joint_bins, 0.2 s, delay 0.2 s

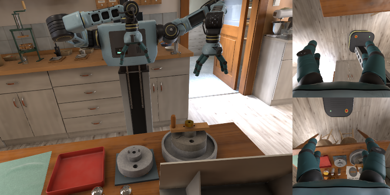R joints 107 10 -77 111 112 -98 14, 283 39 1067, 0 0 -100, 0 100 0, 112, tips 19 -66 131, 19 66 131, -19 66 131, -19 -66 131. L joints 26 115 -22 127 -68 81 -66, 335 387 1000, 0 0 -100, 0 -100 0, 112, tips 19 66 131, 19 -66 131, -19 -66 131, -19 66 131. Torso joints 661. Base. Camera 1168 91 1288, -90 -1 -43, 2 100 -7

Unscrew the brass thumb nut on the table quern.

128 129 128 129 128 128 128 255 128 128 128 128 128 128 128 128 128 128 128 128 128 128 129 129 128 128 129 255 128 128 128 128 128 128 128 128 128 128 128 128 128 153 160 145
